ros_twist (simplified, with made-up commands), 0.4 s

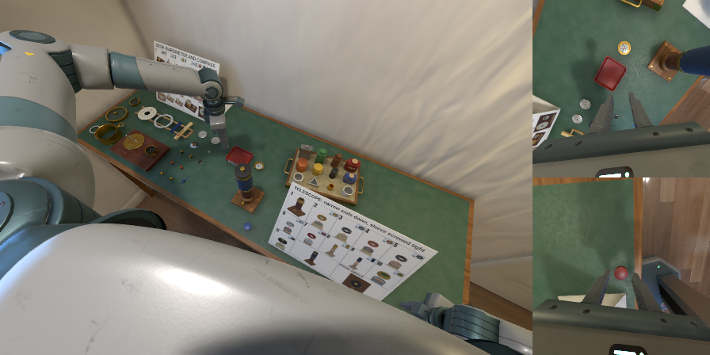R 199 -405 40, 1 0 -100, -93 37 0, 51. L 556 358 178, 0 0 -100, -87 -50 0, 35. Base. Camera 117 22 812, 47 17 -87, 34 -94 0

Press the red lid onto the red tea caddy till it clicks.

right_twist: {linear: {x: 0.001, y: 0.001, z: -0.054}, angular: {x: 0.00, y: 0.00, z: 0.00}}
right_gripper: {position: 0.051}
left_twist: {linear: {x: 0.000, y: 0.000, z: 0.000}, angular: {x: 0.00, y: 0.00, z: 0.00}}
left_gripper: {position: 0.035}
cmd_vel: {linear: {x: 0.000, y: 0.000}, angular: {z: 0.000}}
